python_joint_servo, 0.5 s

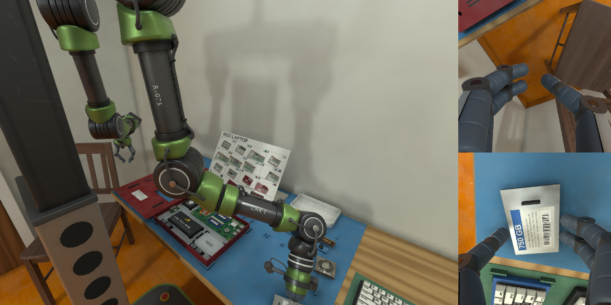R joints 53 -2 74 -38 -87 -65, 217 -509 33, 0 0 -100, 94 34 0, 62, tips 0 -40 146, 12 39 146, -12 39 147. L joints 51 2 81 -40 -91 -79, 265 560 107, 0 1 -100, -87 50 0, 15, tips 0 16 146, 12 -16 147, -12 -16 146. Torso joints 838. Base. Camera -157 -624 652, 67 61 -41, 67 -74 0
right.servo_j([0.917, -0.042, 1.288, -0.662, -1.512, -1.138])
right.gripper.move(0.062)
right.move_thumb(0.000, -0.040, 0.146)
right.move_index(0.012, 0.039, 0.146)
right.move_middle(-0.012, 0.039, 0.147)
left.servo_j([0.891, 0.041, 1.422, -0.691, -1.586, -1.379])
left.gripper.move(0.015)
left.move_thumb(0.000, 0.016, 0.146)
left.move_index(0.012, -0.016, 0.147)
left.move_middle(-0.012, -0.016, 0.146)
torso.move(0.838)
base.move(0.000, 0.000, 0.000)

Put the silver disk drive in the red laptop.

right.servo_j([0.916, -0.027, 1.236, -0.664, -1.480, -1.116])
right.move_index(0.012, 0.039, 0.147)
left.move_thumb(0.000, 0.017, 0.145)
left.move_index(0.012, -0.015, 0.147)
